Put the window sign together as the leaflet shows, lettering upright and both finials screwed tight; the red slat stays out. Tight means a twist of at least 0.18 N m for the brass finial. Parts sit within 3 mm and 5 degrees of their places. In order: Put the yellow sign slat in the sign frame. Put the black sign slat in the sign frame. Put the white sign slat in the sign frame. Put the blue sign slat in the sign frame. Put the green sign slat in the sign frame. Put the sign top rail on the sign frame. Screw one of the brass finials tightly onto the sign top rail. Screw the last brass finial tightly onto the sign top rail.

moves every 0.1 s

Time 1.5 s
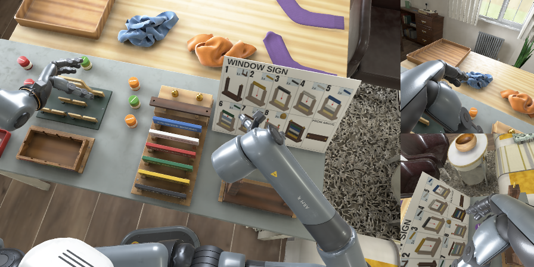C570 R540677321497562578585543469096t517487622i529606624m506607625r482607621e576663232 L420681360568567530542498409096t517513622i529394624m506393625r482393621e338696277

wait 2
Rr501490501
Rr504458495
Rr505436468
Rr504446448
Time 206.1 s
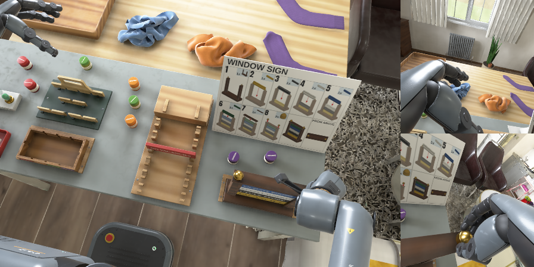C570 R575695285500600499581501559022t516528624i525565625m506567625r487540567e525610196 L419637365574567509513498401096t517513622i529394623m506393625r482393621e316653310

R500500500500505499500t500497500i500499500m500495500
R500500500500510500500t501511497i499493498m500495498r500500499
R500501500500520500500t503523492i499488496m500492495r500500497
R500501500500531500500t502520494i499490497m500493496e508503515
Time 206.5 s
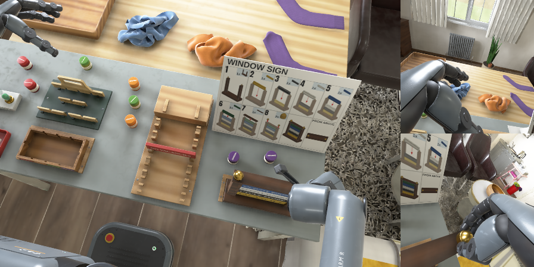C570 R575696285500600499592501540017t516530623i525563624m506564624r487540565e526610198 L419637365574567509514498401096t517513622i529394623m506393625r482393621e316653310

R501499501500543499500t503519494i499490497m500493497r500500497
R501499501500551499500t503522492i499488496m500491496r500500497
R502500501499554499500t504525491i499486495m500489495r500500497
R502499500499555499500t504527490i499485495m500488495r500500497
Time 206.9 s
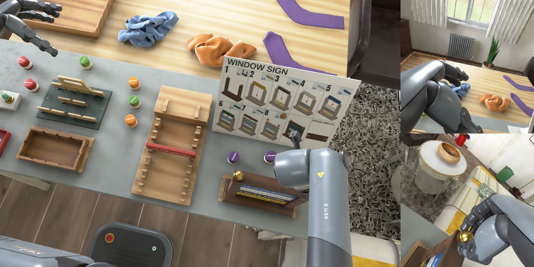C570 R575696285499600499597500477017t516530623i525563624m506564623r487540562e532611212 L419637365574567509514498401096t517513622i529394623m506393625r482393621e316653310

R501499500499556499500t505528489r500500497
R501499500499556499500t505527489i499486495
R501499499500555499500t505525490i499487495m500489495r500501497e504507543
R500499499500555499500t505523492i499488496m500490496
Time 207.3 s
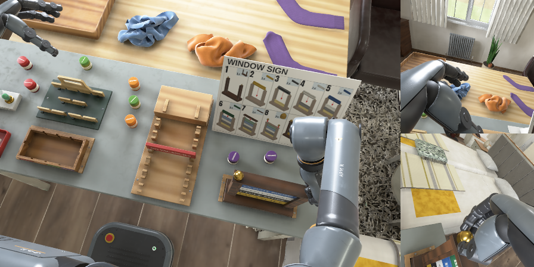C570 R576696285500600499541499409016t515531623i525563624m506564624r487541558e535615231 L419637365574567509514498401096t517513622i529394623m506393625r482393621e316653310

R500499499500555500500t505522492m500491496
R500499499500555500500t504521493i499488496r500501499
R500499499500555500500t504520493i499489496r500502499
R499499499500555499500t504519494m500492497
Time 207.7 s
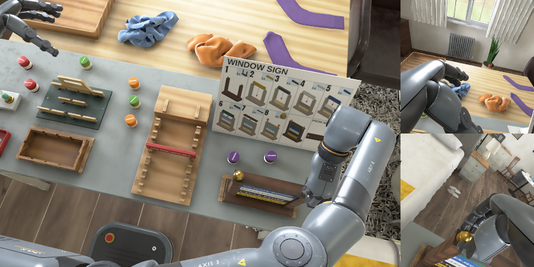C570 R576696285499600499460499408017t516530623i525563624m506564624r486543556e535622243 L419637365574567509513498401096t517513622i529394623m506393625r482393621e316653310

R499500499500554499500
R499500499501554499500
R498500499501555499500t503521493i499488496
R498500499501555499500t503522492
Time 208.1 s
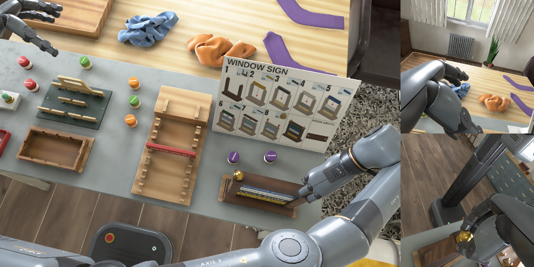C570 R576696285500600499406499466017t517530623i525563624m506563624r486543556e536629243 L419637365574567508513498401096t517513622i529394623m506393625r482393621e316653310

R499500500501554499500t503523492i499487496m500492497
R498500500501554499500e502484462
R498500500501555499500t503523492
R498500500501555499500
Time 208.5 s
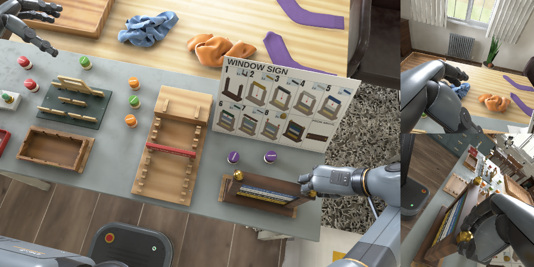C570 R576695285500600499411501545017t516530623i525563624m506563624r486543556e537623228 L419637365574567508513498401096t517513622i529394623m506393625r482393621e316653310

R498500500501555499500
R499500500501551499500
R499500500501532499500t504522492i499488496
R499500501501512499500
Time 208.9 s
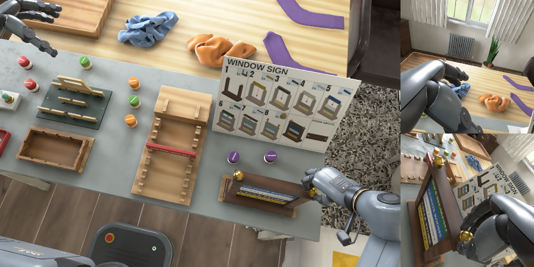C570 R575695285500600499451501587017t516530623i525563624m506563624r486543556e532613213 L418637365574567509513498401096t517513622i529394623m506393625r482393621e316653310

R499500501501502500500t503518494i499490496m500494497
Rt503515495i499491497m500495498
Rt503514496i499492498m500496499
Rt502511497i500494498m500497499
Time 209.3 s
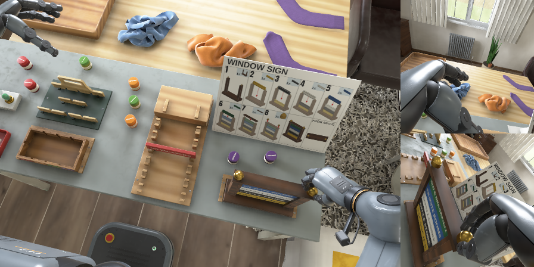C570 R575695285500600500451500587017t516529623i525563624m506564624r486543556e532612212 L419637365574567509513498401096t517513622i529394623m506393625r482393621e316653310

R499500500500498500500t501504499i500498499m500499499
R500500501500494500500t499500500i500501500m500500499
R500500501500488500500t500499500i500501500m500501500
R500500501500481500500t500499500i500502500m500502500
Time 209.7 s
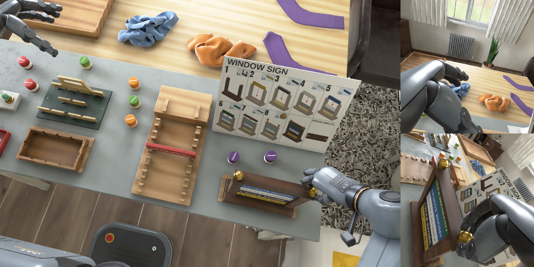C570 R575695285500600500441500580021t516527623i525565624m506565624r486543556e533614214 L419637365574567509513498401096t517513622i529394623m506393625r482393621e316653310

R500500500499467500500t500499500i500502500m500503501
R501500500499454500500t500495500i501506500m500506500r500499502
R501501501499448501500t500494500r500499505e509527545
R501501501499447501500i500505500m500504500r500499505
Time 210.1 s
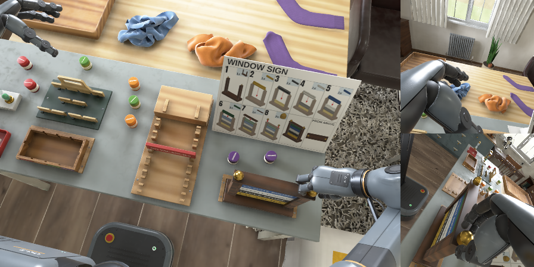C570 R575696285500600500407500536030t516523623i526569624m506570624r487542558e537623227 L419637365574567509514498401096t517513622i529394623m506393625r482393621e316653310

R500498502499447501500t500498500r500499505
R499498500499448500500r500499505
R500498500499447500500r500499504
R501499500499447500500m500501500r500499504
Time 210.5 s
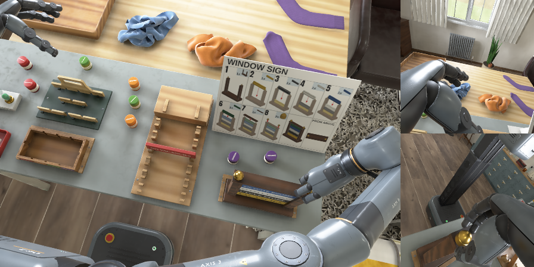C570 R575695285499600501413500451034t516521623i526572624m506571624r487541565e536628242 L419637365574567509514498401096t517513622i529394623m506393625r482393621e316653310

R501499500499447501500
R501500500499447500500
R501499500499447500500
R500499500499447500500
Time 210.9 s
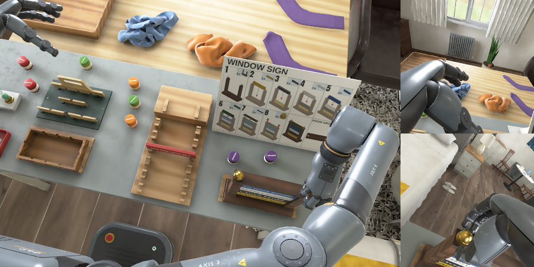C570 R576696285499600500463499407034t516521623i526572624m506572624r487540567e536623243 L419637365574567509513498401096t517513622i529394623m506393625r482393621e316653310

R500499500499447500500e499480482
R500499500500447500500
R500499500500447500500
R500499500500448500500
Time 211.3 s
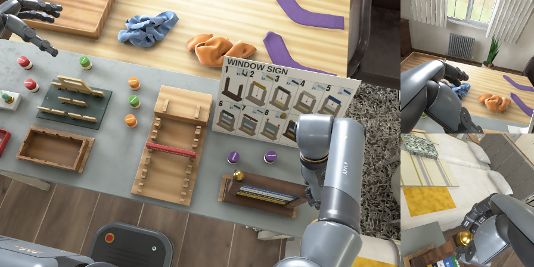C570 R576696285500600499549499413034t516521623i526572624m506572624r487540567e535616233 L419637365574567508513498401096t517513622i529394623m506393625r482393621e316653310

R499499501500448501500
R499500501500448501500
R499500500500448500500
R499500499500448500500
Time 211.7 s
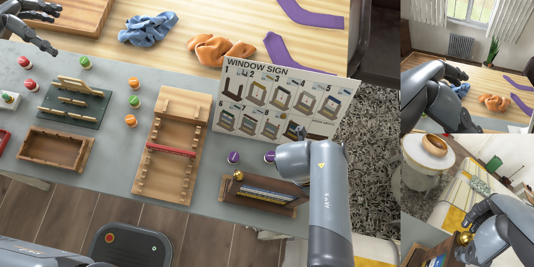C570 R576696286500600499593500463034t516521623i526572624m506572624r487540567e533612216 L419637365574567508513498401096t517513622i529394623m506393625r482393621e316653310

R499500499500448501500e486497457
R499500499500449501500
R499500499501453501500
R500501498501458501500
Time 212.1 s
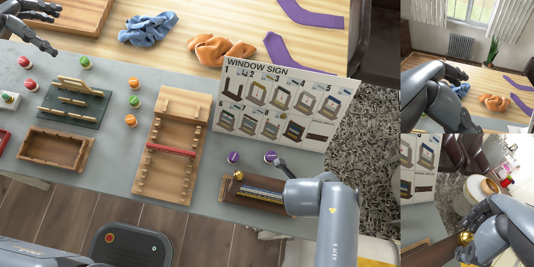C570 R575695285501600498590500544034t516521623i526572624m506572624r487540567e527610200 L419637365574567508513498401096t517513622i529394623m506393625r482393621e316653310

R501500499501468501500
R502499499501484501500
R502500499
hold
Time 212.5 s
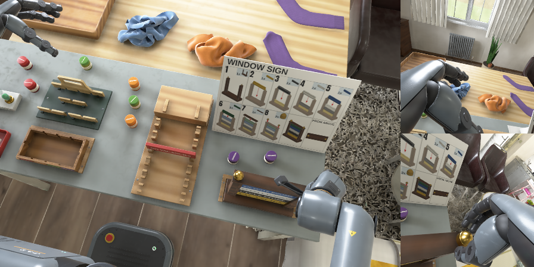C570 R575695285500600499578501563034t516521623i526572624m506572624r487540567e525610196 L419637365574567509513498401096t517513622i529394623m506393625r482393621e316653310

hold
R500500500500502500500t500505500i500496500m500496500
R500500499500504500500t500510500i499491500m500490500
Rt501504500i500499500m500499500
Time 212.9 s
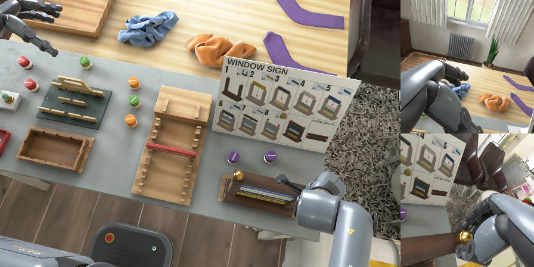C570 R575695285500600499580501560023t516527623i525566624m506566624r487540567e525610196 L419637365574567509513498401096t517513622i529394623m506393625r482393621e316653310

R500501500500502500500t501514497i500494499m500494498r500500498
R500501500500505500500t500498500i500498500m500497500r500499500
R500500500500511500500t501506499i500496500m500496500r500500499e502503502
R501500501500521500500t502517495i499492498m500492498r500500498
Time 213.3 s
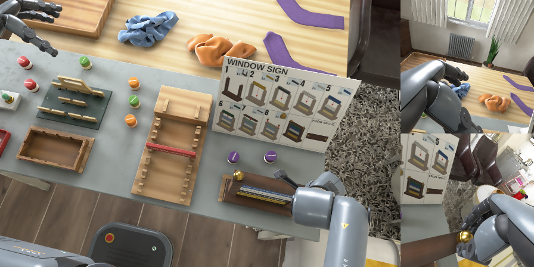C570 R575696285500600499587501550020t517529623i525565624m506565624r487540566e525610197 L419637365574567509513498401096t517513622i529394623m506393625r482393621e316653310

R501500501500531499500t503522493i499491497m500491496r500500497
R501500501500542499500t503523492i499491497m500491496r500500497
R501500501500551499500t503525490i499490496m500490495r500500497
R502499501499555499500t504527489i499488496m500488495r500500497
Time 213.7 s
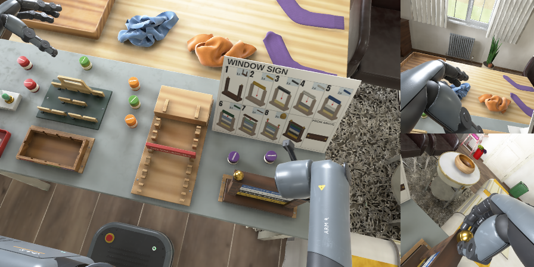C570 R575696285499600500600501497017t517531623i525564624m506564624r487540563e530611207 L418637365574567509514498401096t517513622i529394623m506393625r482393621e316653310

R502499501499555499500t504528488i499487495m500487494r500500497
R502499500499555499500r500500497
R501499499499556499500t504527489i499487496
R501499499500556499500t504526489i499488496m500488494r500501498e504507544
